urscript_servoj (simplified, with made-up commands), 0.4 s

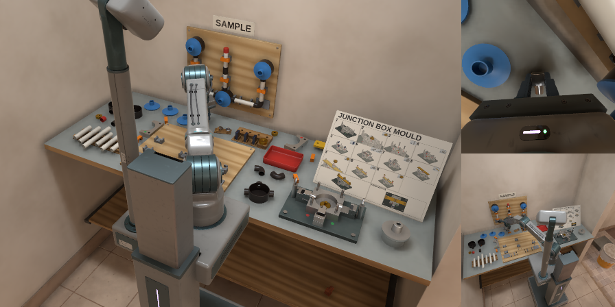R joints -33 62 -6 63 -3 38 -16, 703 340 872, 31 5 -95, 72 -66 20, 26. Torso joints 558. Base. Camera -770 -468 1868, 74 33 -58, 43 -90 4
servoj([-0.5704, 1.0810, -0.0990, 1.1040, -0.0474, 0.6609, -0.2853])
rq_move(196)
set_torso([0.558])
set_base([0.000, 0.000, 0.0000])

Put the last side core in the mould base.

servoj([-0.5921, 0.9357, -0.1042, 1.2258, -0.0554, 0.6861, -0.2752])
rq_move(217)
set_base([0.000, 0.000, 0.0002])
